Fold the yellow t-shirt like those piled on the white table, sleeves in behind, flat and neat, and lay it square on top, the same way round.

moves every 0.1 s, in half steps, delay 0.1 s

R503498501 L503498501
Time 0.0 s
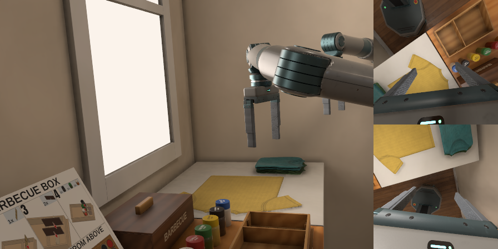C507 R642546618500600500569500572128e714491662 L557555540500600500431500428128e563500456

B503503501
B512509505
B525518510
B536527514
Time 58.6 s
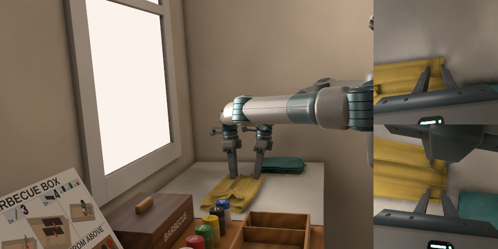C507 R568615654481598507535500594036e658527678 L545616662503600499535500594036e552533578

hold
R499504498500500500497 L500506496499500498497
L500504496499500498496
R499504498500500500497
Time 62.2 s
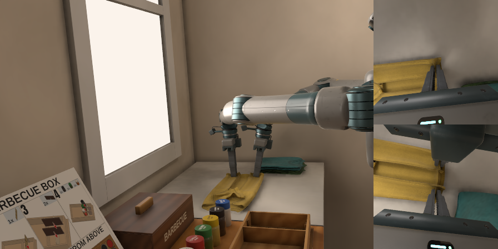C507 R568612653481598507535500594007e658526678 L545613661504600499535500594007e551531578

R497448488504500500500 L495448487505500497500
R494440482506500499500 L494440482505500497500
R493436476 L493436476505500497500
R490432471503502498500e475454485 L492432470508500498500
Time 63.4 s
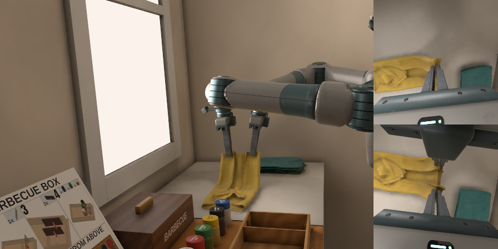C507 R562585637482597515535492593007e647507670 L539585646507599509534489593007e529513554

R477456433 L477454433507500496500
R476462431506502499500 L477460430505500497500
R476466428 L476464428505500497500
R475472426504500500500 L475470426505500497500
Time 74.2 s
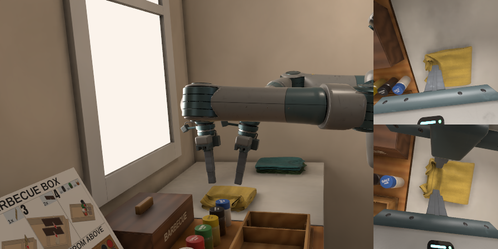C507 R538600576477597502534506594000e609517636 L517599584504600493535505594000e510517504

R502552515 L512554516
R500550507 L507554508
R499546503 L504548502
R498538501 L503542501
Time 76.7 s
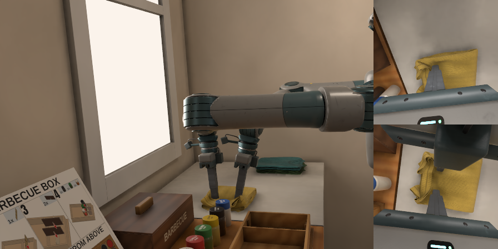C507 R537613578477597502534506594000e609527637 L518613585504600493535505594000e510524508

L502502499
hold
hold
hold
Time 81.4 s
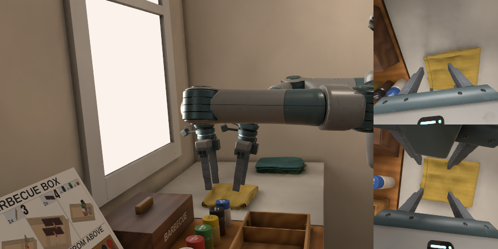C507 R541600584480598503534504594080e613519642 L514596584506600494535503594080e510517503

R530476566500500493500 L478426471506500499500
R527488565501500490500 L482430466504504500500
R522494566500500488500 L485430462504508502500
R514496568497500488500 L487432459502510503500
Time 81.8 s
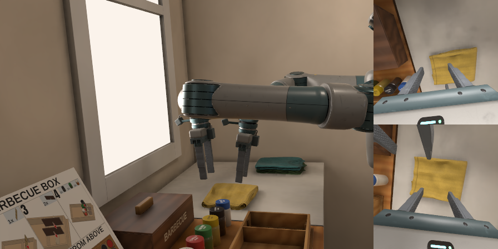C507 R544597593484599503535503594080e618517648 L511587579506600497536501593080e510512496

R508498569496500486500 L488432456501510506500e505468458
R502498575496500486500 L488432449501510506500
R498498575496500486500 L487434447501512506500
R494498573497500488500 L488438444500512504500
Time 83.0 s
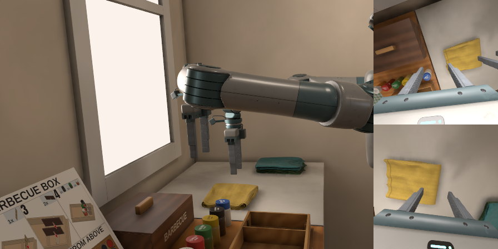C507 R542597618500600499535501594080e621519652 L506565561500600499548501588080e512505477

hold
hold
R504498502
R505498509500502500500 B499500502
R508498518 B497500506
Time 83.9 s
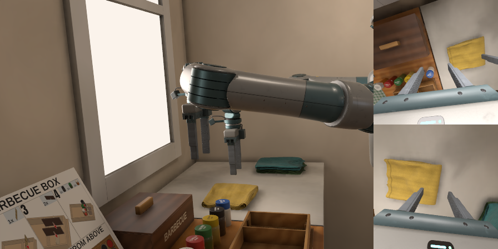C507 R542597617500600499534500594080e620519650 L507565550500600499543501590080e517505469

R521498566500512500500 B490499521
R521498568500512500500 B490499522
R520498568500512500500 B490500521
R518498560500510500500e525502526 B491500519
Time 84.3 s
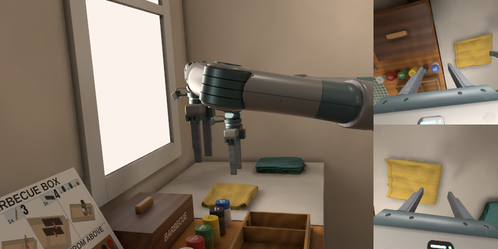C507 R542597617500600499534501594080e621520650 L509565540500600499539501592080e523505457

R518498553500508500500e521496521 B492500516
R515498544500506500500e516498517 B494500513
R512498534500506500500 B496500509
R508498520
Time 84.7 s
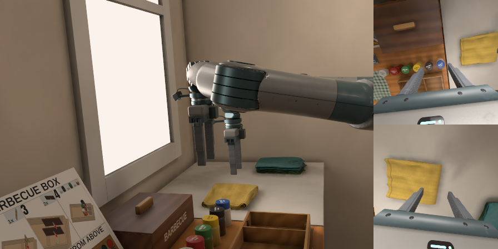C507 R542597618500600499534501594080e621519650 L510565531500600499535501594080e528505449

R505500513 B499500502
R506500510 B500500502
R511498511500502500500 B500501504
R515496516 B500502506
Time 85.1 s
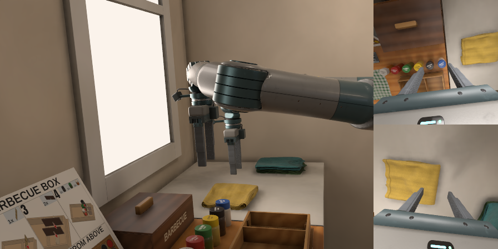C507 R542597619501600499535501594080e621520650 L510565530500600499534501594080e529505448

R519498520501504502500 B500503508
R523498525501504502500 B500503510
R528498532500506500500 B500503511
R534498538500506500500 B500504513
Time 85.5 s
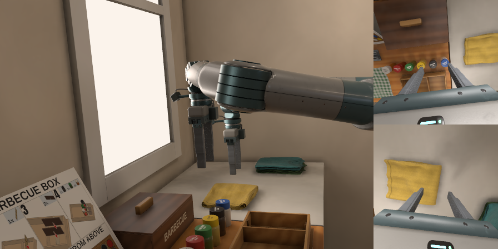C507 R542597618500600500534500594080e620519651 L509565524500600499531501595080e530505443

R538498544500508500500 B501504515
R540498547500508500500 B501505516
R541498551500510500500e540498537 B500505518
R546498556500510500500e542498539 B500506519
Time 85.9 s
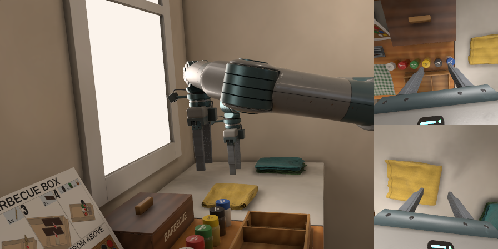C507 R541597617500600499534501594080e619519653 L508565515500600499527501596080e532505435

R551498559500510500500e549498543 B500506520
R553498563500510500500e553496544 B501507521
R555500567500510500500 B500507523
R556498568500512500500 B500507524
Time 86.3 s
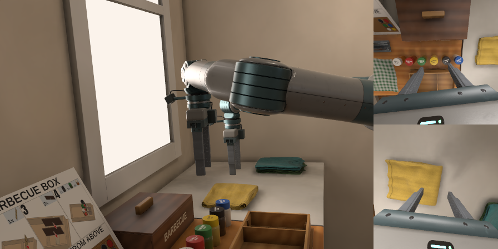C507 R541597617500600499534501594080e617518655 L507565503500600499521501598080e536505424

R559498570500512498500 B500507524
R563496574500512498500 B501507524
R562498577500514498500 B501508525
R562498577500514500500 B501508526
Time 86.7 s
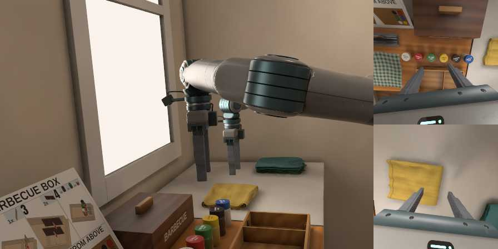C507 R541597616500600499533501594080e616519657 L506565489500600499515501599080e541505412

R563498576500514500500e570498548 B500508526
R565498575500512500500e570498547 B500507526
R566498578500512500500e569496545 B500508525
R564498577500512500500 B501508525
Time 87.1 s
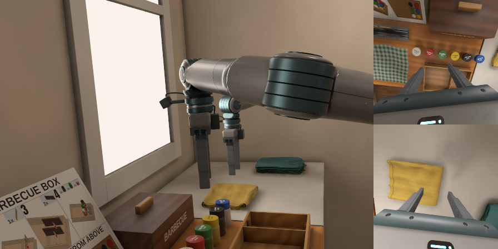C507 R541597616500600499533501594080e615518658 L507565473500600499507501600080e547505399

R560500576500514500500 B501508525
R559498573500514498500 B501507525
R559498572500512498500 B500507524
R558498569500512500500 B500507523
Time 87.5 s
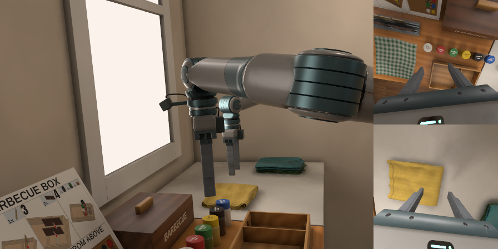C507 R540597616500600499533501594080e614519658 L508565459500600499500501600080e554505388

R556498566500512500500 B500507522
R553498565500512500500 B500506521
R548498562500510500500e554502528 B500506520
R547498559500510500500e554498527 B501505519
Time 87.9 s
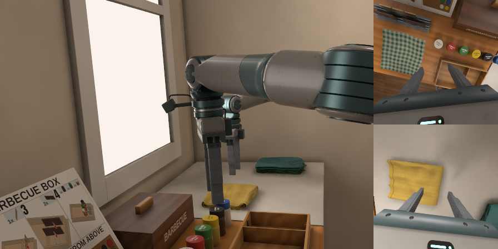C507 R541597616500600499533501594080e615520659 L511565447500600499494501600080e560505379

R545498553500508500500 B501505518
R540500548500508498500 B500505516
R538500544500508498500 B500505514
R534498538 B500504512
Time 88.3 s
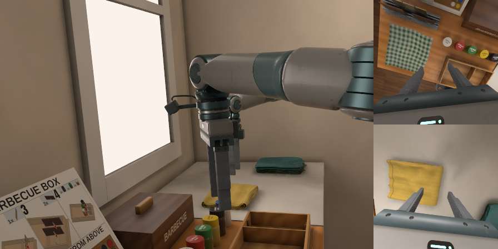C507 R541597616500600499533501594080e615520658 L513565437501600499489501599080e566505372

R530498534500506500500 B500503511
R524498530 B500502509
R520498524500504500500 B501502508
R514498519500504500500 B500502506
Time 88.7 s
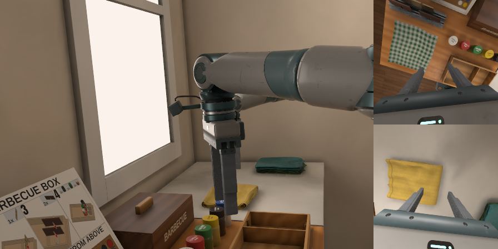C507 R541597617500600499533501594080e616520658 L515565432500600499486501599080e569505368

R511500513
B500500501
hold
hold
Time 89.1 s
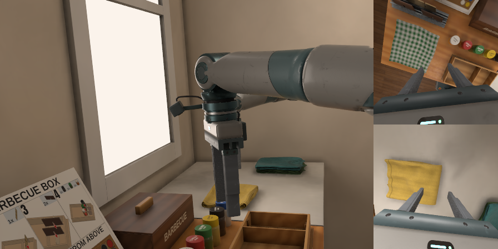C507 R542597618500600499534501594080e616521659 L515565431500600499486501599080e570505367

R502498500
hold
hold
E495500
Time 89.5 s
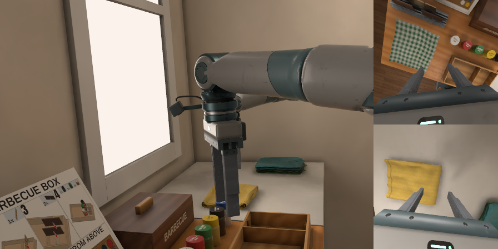C507 R542597618500600499534501594080e617521659 L515565431501600499486501599080e570505367

E476501
E446503
E410505
E380507
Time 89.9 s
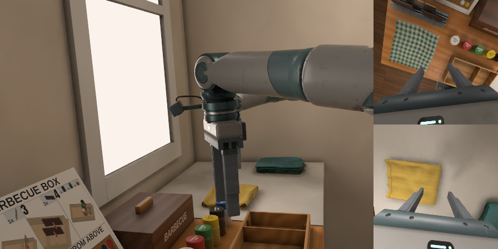C507 R542597618500600499534501594080e617521659 L515565431501600499486501599080e570505367

E360508
E355508
E364507
R502500499 E387506
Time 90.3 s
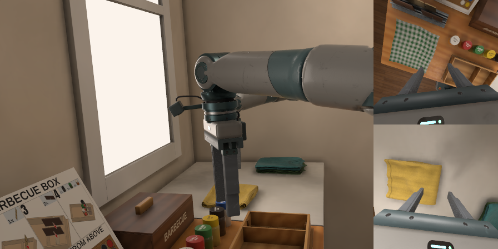C507 R542597618500600499534501594080e617521659 L515565431501600499486501599080e570505367

E422504
hold
hold
hold
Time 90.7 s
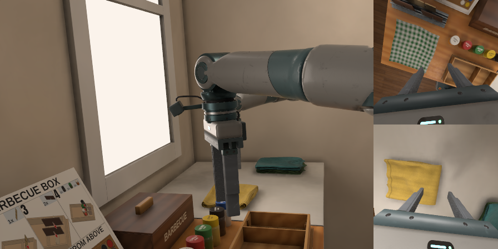C507 R542597618500600499534501594080e616521659 L515565431501600499486501599080e570505367

hold
hold
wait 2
R501500498500500500494
R500506500
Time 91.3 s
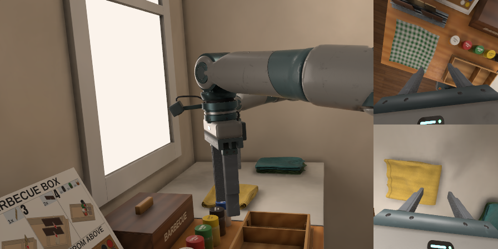C507 R542597618500600499534501594074e616521659 L515565431501600499486501599080e570505367

R500514500500500500494
R502524501
R502530501502500501494
R502534501
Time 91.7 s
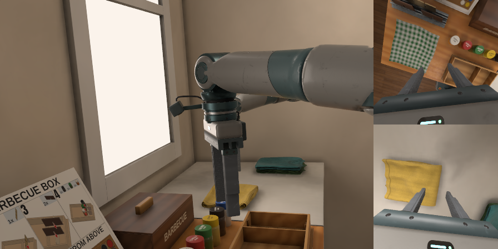C507 R542601618500600499534501594062e616522658 L515565431501600499486501599080e570505367

R500536500502500501494
R500536500
R500538500500498500494
R499536502
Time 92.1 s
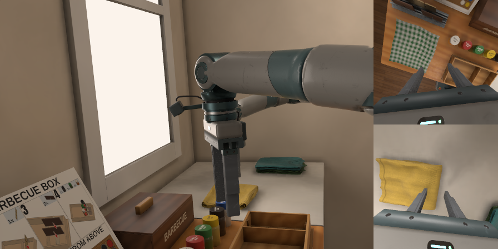C507 R541607618500600500534500594050e615524658 L515565431501600499486501599080e570505367

R502536501500498500494
R500532500
R502524501502500501500
R502518501
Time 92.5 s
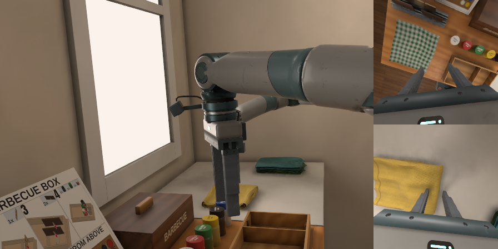C507 R541612618500600500533500594044e614527658 L515565431501600499486501599080e570505367

hold
hold
R501500498500500500497
hold
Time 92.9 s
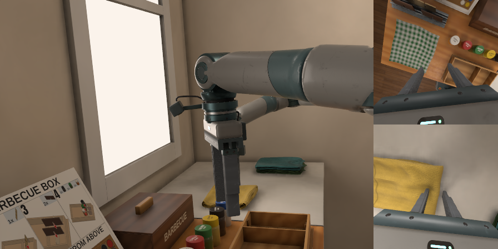C507 R541614618500600500533500594041e614527658 L515565431501600499486501599080e570505367

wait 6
R501498498
hold
hold
R501500498
hold
R501504498
R501504498
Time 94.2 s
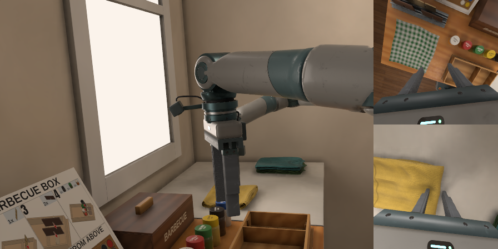C507 R541614618500600500533500594041e614527658 L515565431501600499486501599080e570505367

R503506500
hold
R503502500
hold
hold
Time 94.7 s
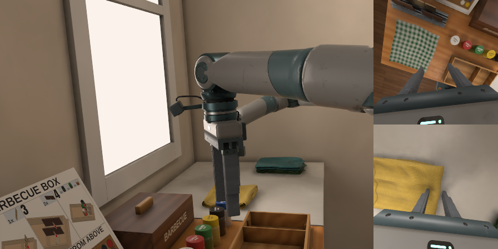C507 R541615618500600500533500594041e614528658 L515565431501600499486501599080e570505367

R503502500
hold
hold
R503502500
hold
R503504500
hold
R503504500
R503504500
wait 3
R503504500500500500497
hold
R503504500500500500497
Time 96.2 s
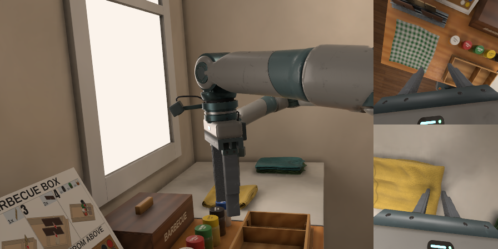C507 R541615618500600499533501594038e614528658 L515565431501600499486501599080e570505367

hold
R503504502503500500497
hold
R503506502503500500497
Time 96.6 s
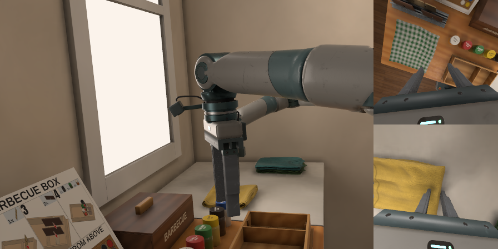C507 R541615618500600500533501594033e614528658 L515565431501600499486501599080e570505367

hold
R503506502501500498497
hold
R505504504501500498497
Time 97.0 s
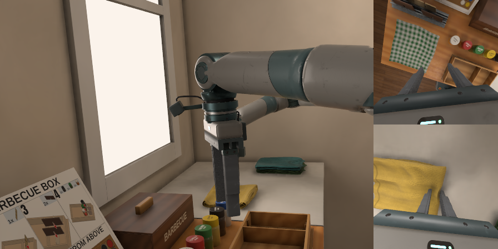C507 R541615617500600500533501594027e614528658 L515565431501600499486501599080e570505367

R505506504
R505506504500500500497
hold
R505506504503500500497
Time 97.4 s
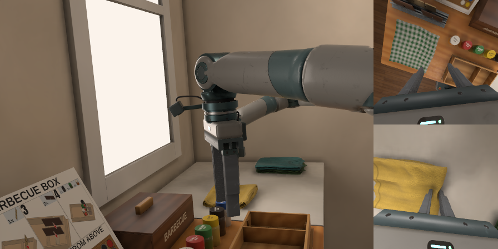C507 R541615618500600499533501594022e614528658 L515565431501600499486501599080e570505367

hold
R503506502503502500497
hold
R503504502501500498497
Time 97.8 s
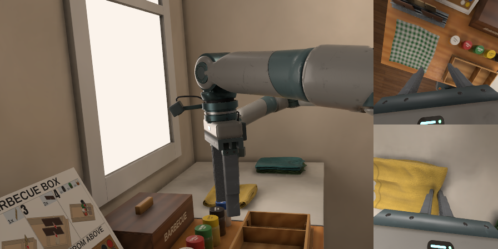C507 R541615618500600500534501594017e614528658 L515565431501600499486501599080e570505367

hold
R505506504501500498497
hold
R503506502500500500497
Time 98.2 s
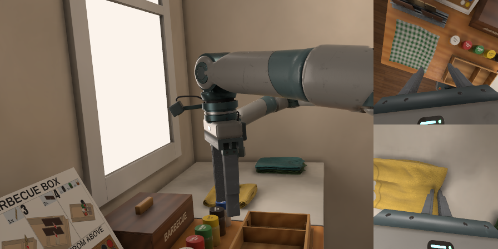C507 R541615618500600500534500594011e614528658 L515565431501600499486501599080e570505367

hold
R503504502500500500497
hold
R504506501
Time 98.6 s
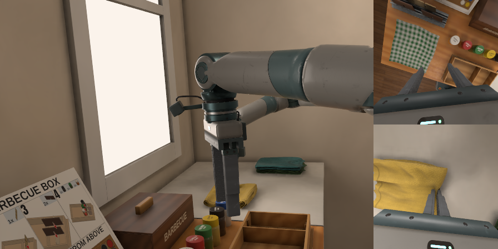C507 R541615618500600499533501594008e614528658 L515565431501600499486501599080e570505367

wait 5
R503500500503500500497
R503494500
R503484500
R503474500
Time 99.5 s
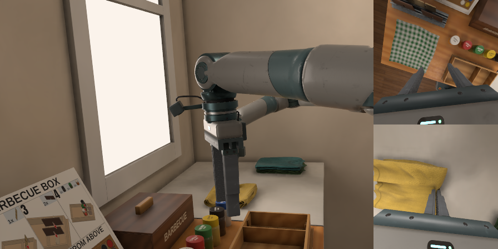C507 R541614618500600500534500594005e614528658 L515565431501600499486501599080e570505367

R502460497500500500497
R499450494
R499442492
R497442490501500498500
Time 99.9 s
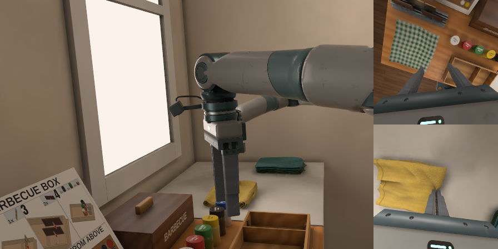C507 R541609618500600500534500594004e615526658 L515565431501600499486501599080e570505367

R499444489
R498444486
R498444483
R495444481e486472492
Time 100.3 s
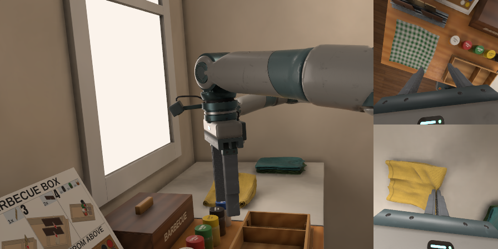C507 R540600616500600501534499594004e614523657 L515565431501600499486501599080e570505367

R494444478
R492446474
R491452475
R494460478
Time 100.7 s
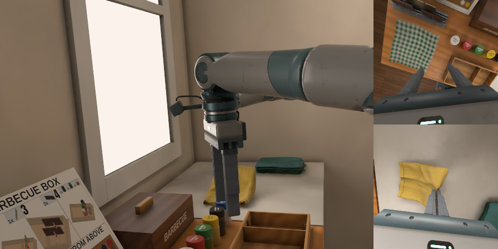C507 R539592612500600501533499594004e611518656 L515565431501600499486501599080e570505367

R495470484
R497478488
hold
R501492496
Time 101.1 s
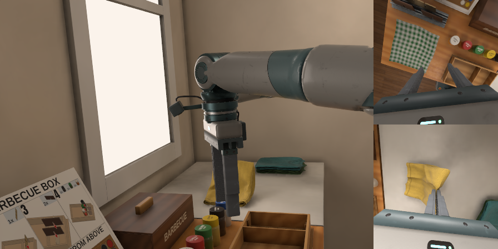C507 R538587610501600501534499594004e610517655 L515565431501600499486501599080e570505367

hold
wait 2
R503496500 L503496500
R501488498e497490498 L503488500e496490505
R501472498e497476498 L503474500e496476505
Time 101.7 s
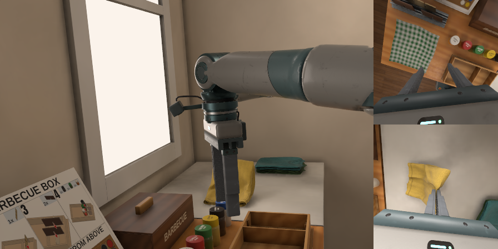C507 R538587609501600501534499594004e610516655 L515565431501600499486501599080e570505367

R501454498e497460498 L501454498e496462505
R502442501e497452498 L501442498e496454505
R502444501e497452498 L503444500e495454504
R502444501e496450499 L503444500e495450504
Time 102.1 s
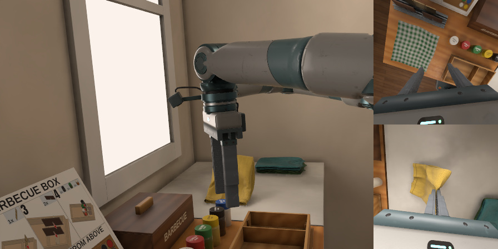C507 R538580609500600501534499594004e610510655 L515558431501600499486501599080e570498367

R503442500e496446499 L503444500e495446504
R503438500e496442499 L501440498e495440504
R503436500e497438498 L503436500e496438505
R503442500e497444498 L503444500e496444505
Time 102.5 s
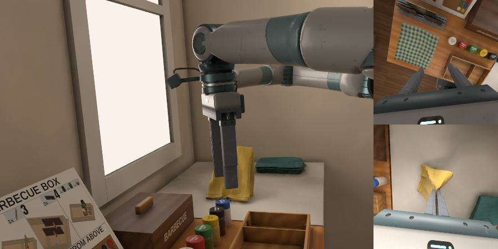C507 R538571609501600501534499594004e610501655 L515549431501600499486501599080e570489367

R503446500e495450496 L503448500e496450505
R501452498e494456498 L503454500e495456504
R501454498e494454498 L500454500e495454504
R501464498e494456498 L503462500e496456502
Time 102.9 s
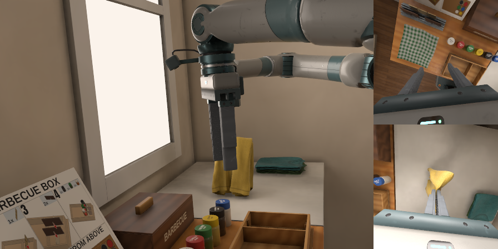C507 R538563609501600501534499594004e610493655 L515541431501600499486501599080e570481367

R503476500 L503476500
hold
hold
hold
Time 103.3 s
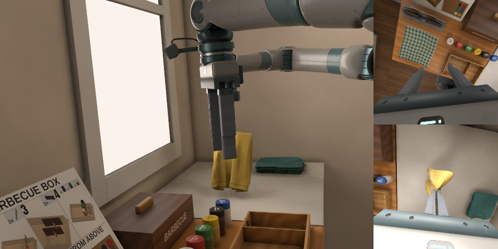C507 R538559609501600501534499594004e610489655 L515537431501600499486501599080e570478367

hold
hold
hold
hold
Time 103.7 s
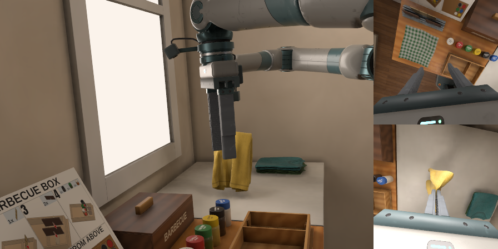C507 R538559609501600501534499594004e610489655 L515537431501600499486501599080e570478367

hold
hold
hold
hold
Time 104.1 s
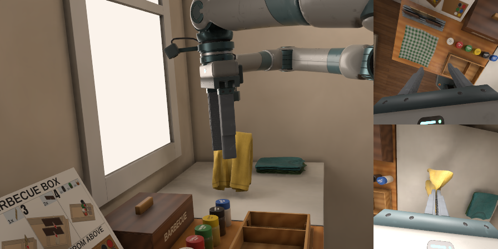C507 R538559609501600501534499594004e610489655 L515537431501600499486501599080e570477367

hold
hold
hold
hold
